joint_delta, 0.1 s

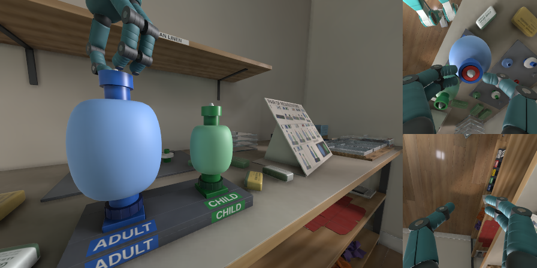R joints 113 101 -79 121 104 -85 -11, 431 -336 127, 0 0 -100, 55 84 0, 56, tips 0 -37 146, 12 36 147, -12 36 147. L joints 145 88 -81 130 -56 95 150, 351 201 250, 0 0 -100, 26 96 0, 40, tips 0 30 130, 12 -28 130, -12 -28 131. Torso joints 359. Base. Camera 181 24 183, 96 26 -11, 26 -97 0

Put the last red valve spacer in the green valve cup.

R500500500500500500500501t500500500i500500500m500500500 L505499503490506509501501t500500500i500500500m500500500 B500500500
